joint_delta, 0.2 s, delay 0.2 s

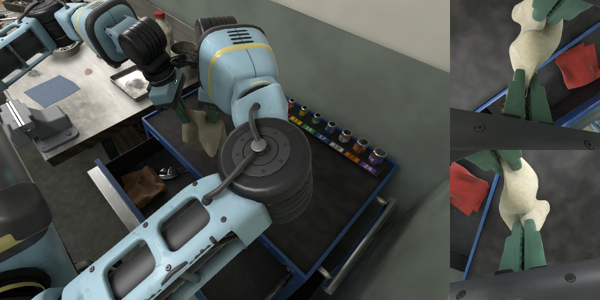R joints 121 13 -99 78 111 -87 -62, 492 -23 313, -3 4 -100, 81 59 0, 2. L joints 110 27 -84 108 89 -82 33, 447 35 300, 20 -22 -96, -75 -66 -1, 3. Torso joints 496. Base. Camera 188 -381 761, 44 45 -78, 73 -69 1

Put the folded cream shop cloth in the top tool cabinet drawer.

R523539499626507529717498 L488531519535536494361497 B500500500
